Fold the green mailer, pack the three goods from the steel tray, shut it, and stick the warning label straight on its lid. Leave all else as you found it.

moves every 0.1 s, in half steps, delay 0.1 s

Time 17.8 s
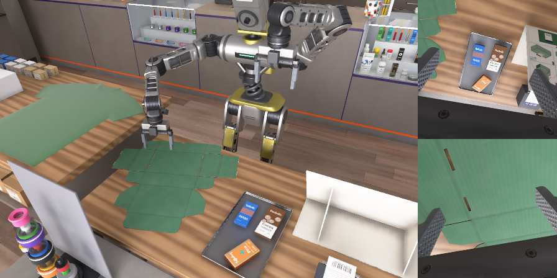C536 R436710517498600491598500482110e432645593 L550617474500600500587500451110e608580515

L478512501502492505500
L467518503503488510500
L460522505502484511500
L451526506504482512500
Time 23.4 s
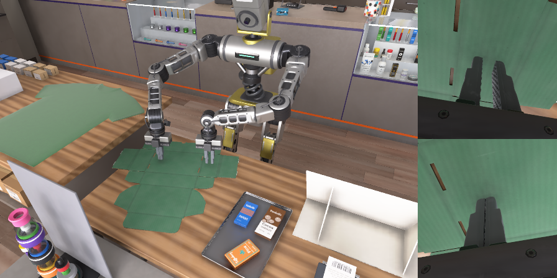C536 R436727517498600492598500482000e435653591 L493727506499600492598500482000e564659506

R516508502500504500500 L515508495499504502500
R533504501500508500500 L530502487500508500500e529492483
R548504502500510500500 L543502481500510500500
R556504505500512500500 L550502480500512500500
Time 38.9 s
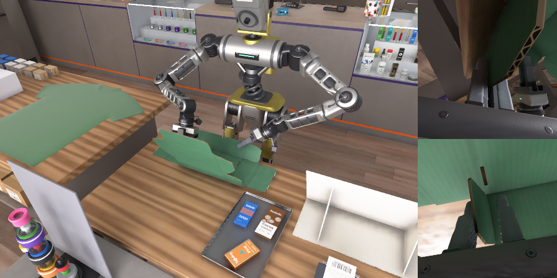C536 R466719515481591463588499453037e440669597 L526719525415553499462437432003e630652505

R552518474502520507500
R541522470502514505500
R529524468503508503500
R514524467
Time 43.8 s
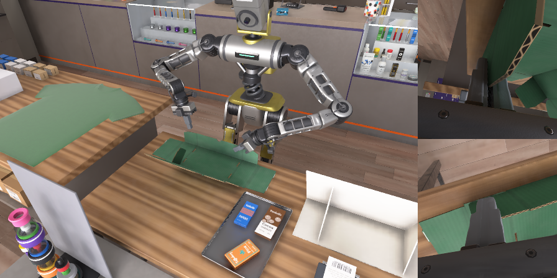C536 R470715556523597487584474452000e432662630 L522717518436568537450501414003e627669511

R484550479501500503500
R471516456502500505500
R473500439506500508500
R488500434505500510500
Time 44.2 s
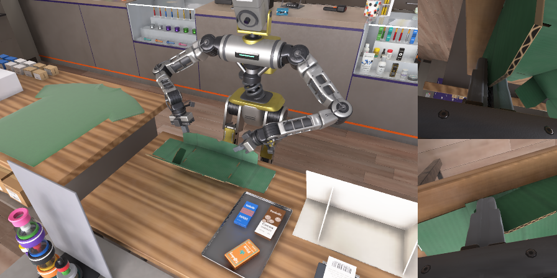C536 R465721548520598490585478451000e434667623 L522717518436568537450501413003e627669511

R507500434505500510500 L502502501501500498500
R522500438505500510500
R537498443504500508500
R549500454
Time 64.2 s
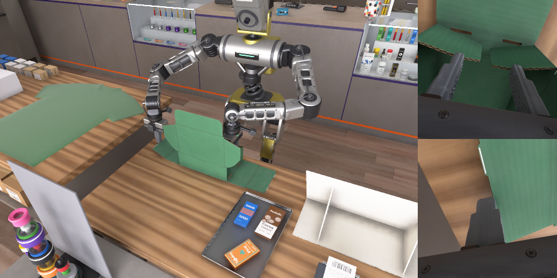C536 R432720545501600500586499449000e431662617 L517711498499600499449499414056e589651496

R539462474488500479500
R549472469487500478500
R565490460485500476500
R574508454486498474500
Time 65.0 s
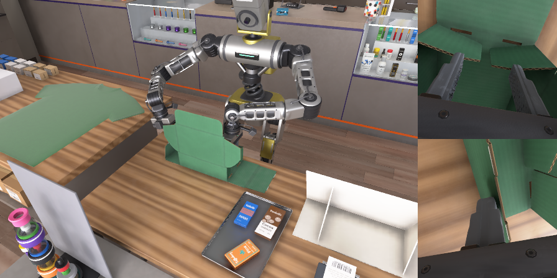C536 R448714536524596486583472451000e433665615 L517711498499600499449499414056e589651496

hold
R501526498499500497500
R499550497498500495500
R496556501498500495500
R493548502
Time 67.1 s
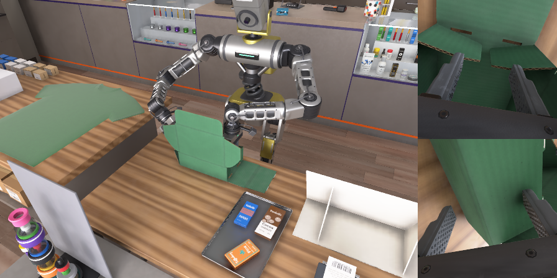C536 R467712522555567451558427465082e439675621 L517711498499600499449499414056e589651496

R519516481503510527500
R513512488503510533496
R506514496503512539500
R500518500502514543492
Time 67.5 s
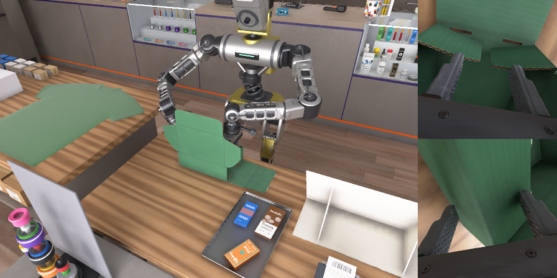C536 R471714519536577448569441459075e439675618 L517711498499600499449499414056e589651496

R498518499501512545500
R496518499503510546492
R494516500507508547500
R491516501508506550490
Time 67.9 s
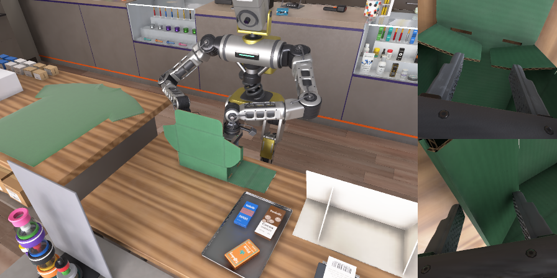C536 R471718520504585447581467452059e441677614 L517711498499600499449499414056e589651496

R489518502512504549500
R488518504516502544489
R485516507516500538500
R482514508516500531495e507496469
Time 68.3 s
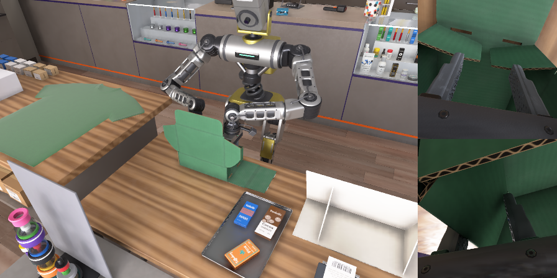C536 R469721521473585455586500449039e445680606 L517711498499600499449499414056e589651496

R482510508517500525500
R480508508514500520494
R480510508513500517500
R481506506510502514494
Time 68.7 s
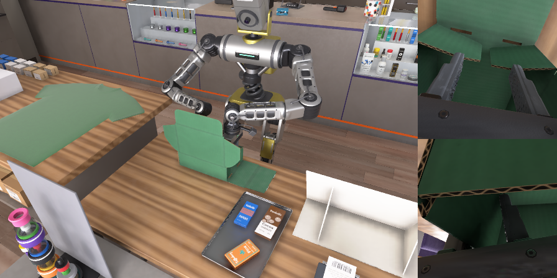C536 R466722522459583463585520451030e446679601 L517711498498600499449499414056e589651496

R483508505506502508500
R483510505504502506500
R486518503
R489526502
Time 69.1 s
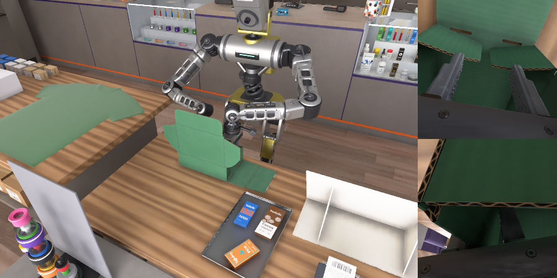C536 R465723523455582465584525451025e447679600 L517711498498600499449499414056e589651496

R491532501
R493534502
R495534502
hold
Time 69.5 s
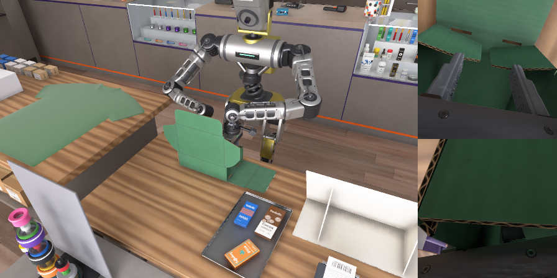C536 R465724523454582466583526451025e448680600 L517711498498600499449499414056e589651496

hold
hold
hold
hold
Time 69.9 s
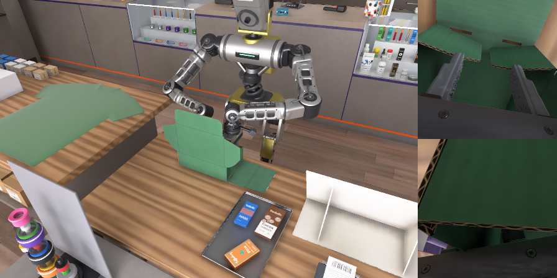C536 R465724523454582467583526451026e448680600 L517711498498600499449499414056e589651496

hold
hold
hold
R496526499497498501504
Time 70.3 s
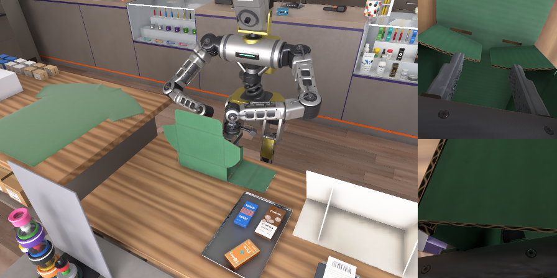C536 R465724523454583467583526451026e448680600 L517711498498600499449499414056e589651496

R498512499
R500496500497500501500
R502496501
R501506498497500501496
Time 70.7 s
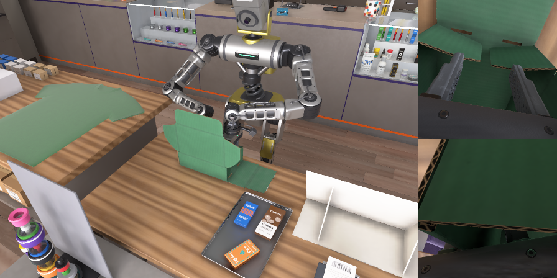C536 R465724524454582467583526450030e448680600 L517711498499600499449499414056e589651496

R499512497
R499510497
R498512499
R498514499500500500496
R499516497
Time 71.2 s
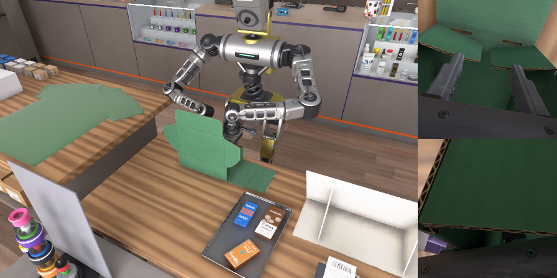C536 R465724524454582466583526450026e448680600 L517711498499600499449499414056e589651496

R499520497
R499526497
R499530497
hold
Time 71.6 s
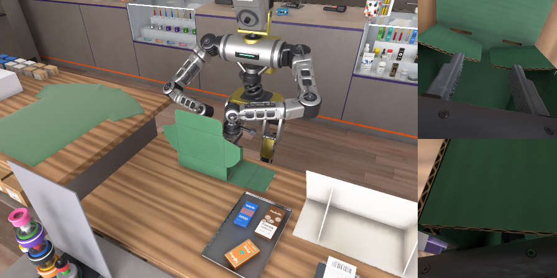C536 R465724524454582466583525450025e448680600 L517711498499600499449499414056e589651496

hold
hold
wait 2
R499530497499500502505
hold
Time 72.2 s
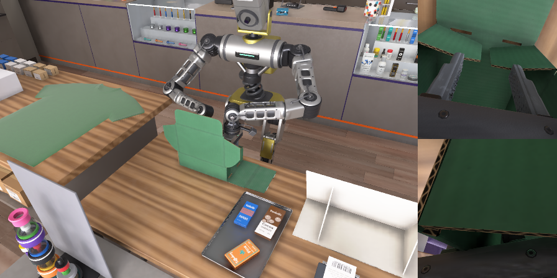C536 R465725524455583466583525450030e448681600 L517711498499600499449499414056e589651496

hold
hold
R499526497499500504500
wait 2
R497504497 L510486495501494496500
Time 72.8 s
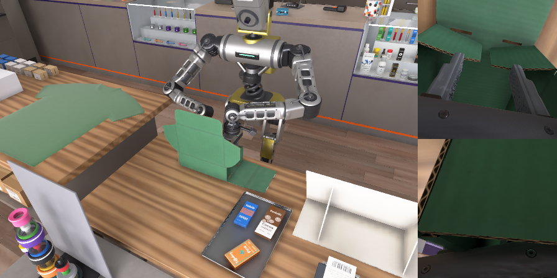C536 R465725524455583467583525451030e448681600 L517711498499600499449499414056e589651496

R497486497497502501500 L516456491501486496500
R498484495488502492500 L521452484499472502500
R503492497481500481492e481492529 L532472482499458502460
R505502498480500474500 L539488476500452500460
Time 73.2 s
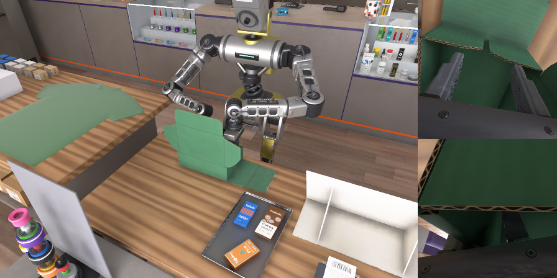C536 R465723523459584464584519449030e446680603 L521704495500600500463500407055e595648495

R506504496482500472485 L539494474500450500460e537490498
R505502498490500481500 L539496476500450500500
R500506500 L539496476500450500500
R501506498 L539496474502450501500
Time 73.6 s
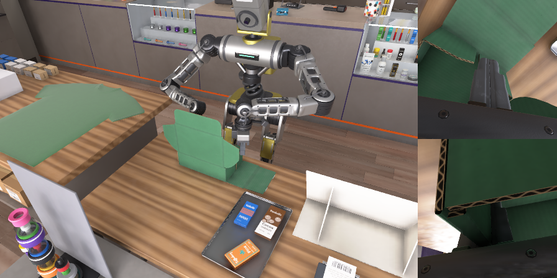C536 R466723523473585455586500448009e443679609 L530702490500600499500499400000e603647495

R500510500500500500497 L539496474502450501500
R500512500500500500497 L539500476501450498500
L539504476501450498500
L542510471500452500500
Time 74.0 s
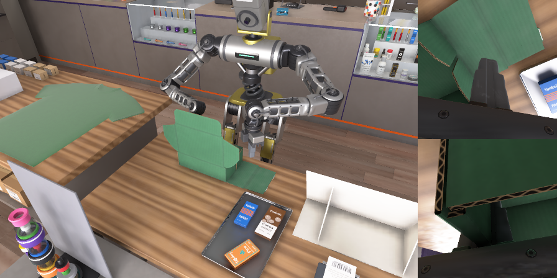C536 R466723523473585455586500448009e444679609 L538701485500600500538500407000e610647496

L548520466500452500500
L555534460500450500500
L559546455500450500500
L561554454500450500500e539508516
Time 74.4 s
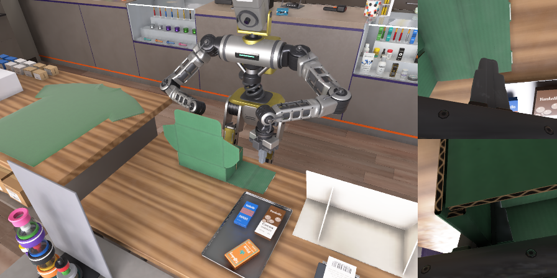C536 R466723523473585455586500448009e444679609 L549707477500600500569500428000e619649499

L555552458500454500500e529506513
L533532474500472500500
L510512491
hold
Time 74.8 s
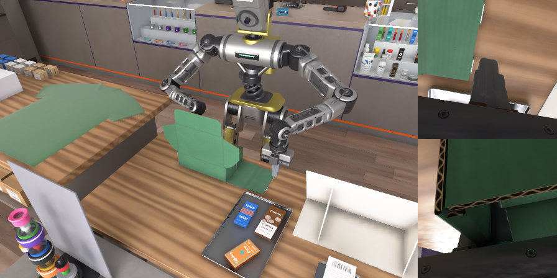C536 R466723523473585455586500448009e444679609 L559715470499600500586501449000e623650501

L500500500
L500506500
L498538495
L494572492
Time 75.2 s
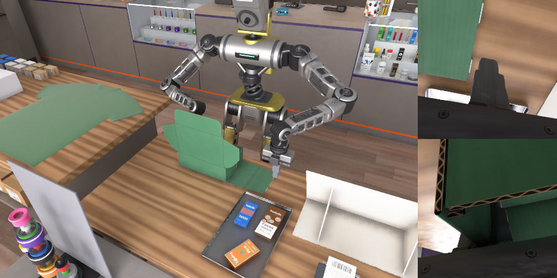C536 R466723523473585455586500448009e444679609 L559718470499600500586500449000e623651501

L494570494
L494548498
L490524503
L487510508
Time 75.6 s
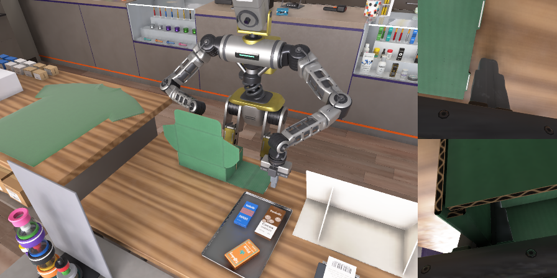C536 R466723523473585455586500448009e444679609 L557729469500600500586500448000e619656501

L481502510
L483500511
L490496505
L490492503
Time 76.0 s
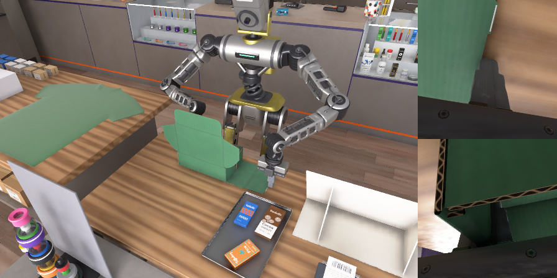C536 R466723523472585455586500448009e444679609 L555729471500600499586499449000e618656501

L490482503
L490474505
L487466508501502503500
L484460509
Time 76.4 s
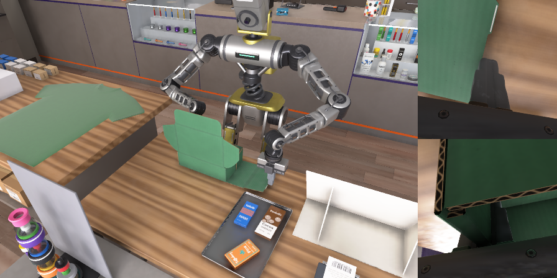C536 R466723523472585455585500448009e444679609 L555724471501600499586499448000e619655500

L476456515506502508500
L468458518509500516500e504482495
L460464524512500519500e503488497
L451472529513500522500
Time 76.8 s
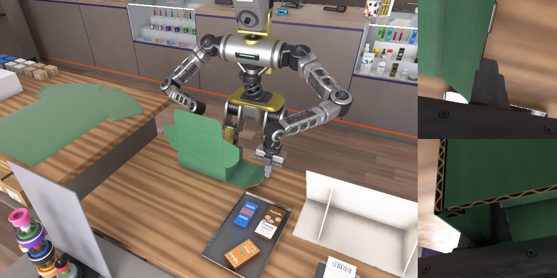C536 R466723523472585455585500448009e444679609 L550715474492600504585509449000e619651500

L435488538517502525500
L429508545517502525500
L451530529512500519500
L481548510508500513500
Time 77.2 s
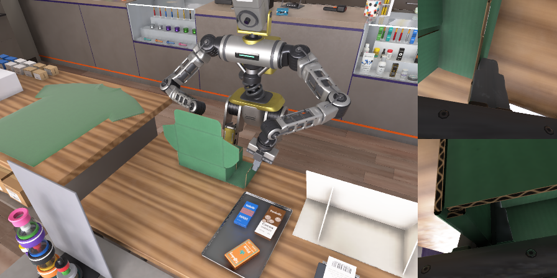C536 R466723523472585455585500448009e444679609 L537716482476596514582528450000e617655500

L503554497
L508548494
L505532498
L500512500502500501500
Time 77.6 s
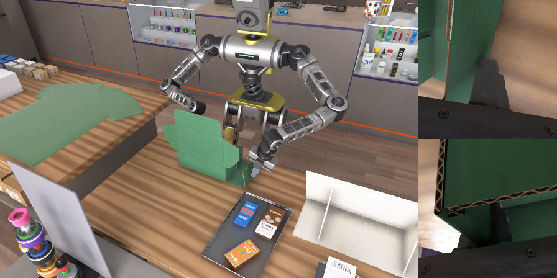C536 R466723523472585455585500448009e444679609 L538725481473595516581531450000e617659502

L497488501503500503500
L492468504504500506500
L481448510506500508500
L476442515507500511516
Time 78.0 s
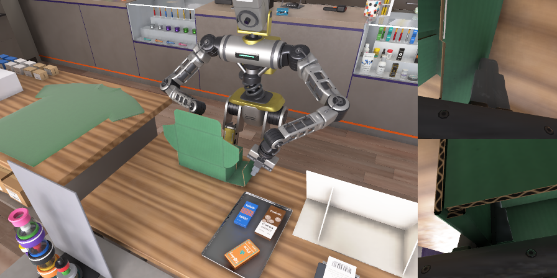C536 R466723523472585455585500448009e444679609 L537719482470594518580535451000e618658501

L471444517509500516500e506482496
L467452520512500521528e507488498
L464464519513498528500e509506505
L460476517514496533528
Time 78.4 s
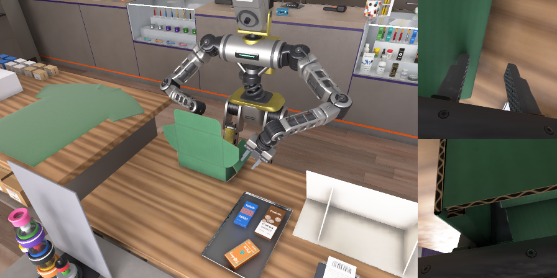C536 R466723523472585455585500448009e444679609 L530708486456586525573551455044e620656502

L455494520512494536500
L452510521512492538510
L452522521507490532500
L455526518501490522500
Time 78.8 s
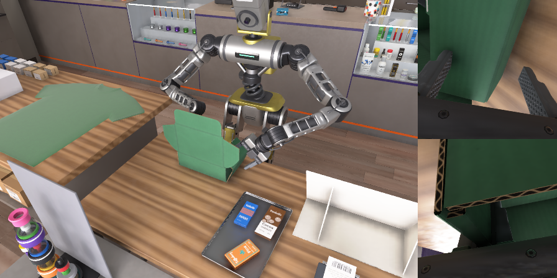C536 R466723523472585455585500448009e444679609 L520709490434569528560572464082e622663505

L460524517492490506500
L467520514484490492497
L476514508478490486500
L485512507473488482496
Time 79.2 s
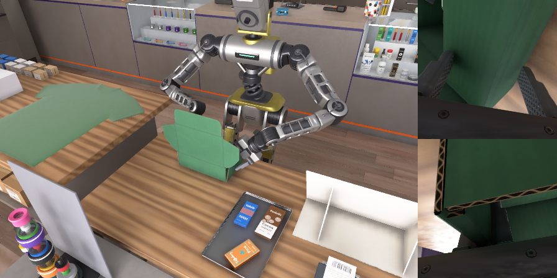C536 R466723523472585455585500448009e444679609 L513713493433573516563567461079e618665505

L492514504467486480500
L500518500463486478493
L503518497461488478500
L501516496462490476492
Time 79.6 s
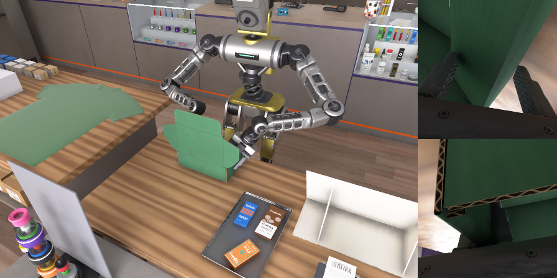C536 R466723523472585455586500448009e444679609 L513716494445583489576544453068e615665504

L504516495461492473500
L506516494460494471490
L507516492463496468500e445504493
L507516492467498467489
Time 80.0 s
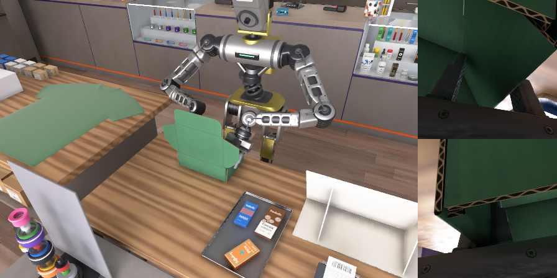C536 R466723523472585455586500448009e444679609 L514719493464585462585513448050e604667503

L513516488474500467500
L517514489481500470494
L517510487486500474500
L517510487487498478494
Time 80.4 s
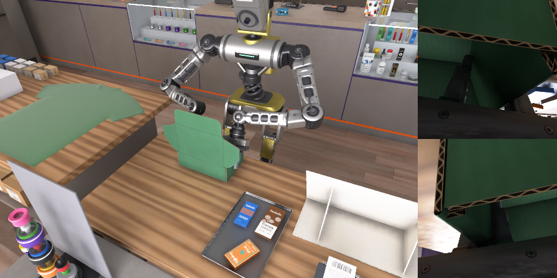C536 R466723523473585455586500448009e444679609 L516721492482584448584486448034e596667502

L517510487490498481500
L515506488493498485493
L512508490495498490500
L510512491
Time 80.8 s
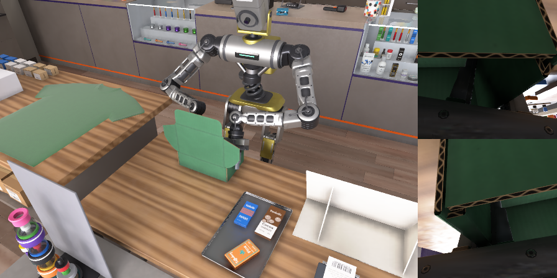C536 R466723522473585454586500448009e444679609 L518722491489582444583476449026e593667502

L507520492
L506528494
L506534496
L503536497501500496503
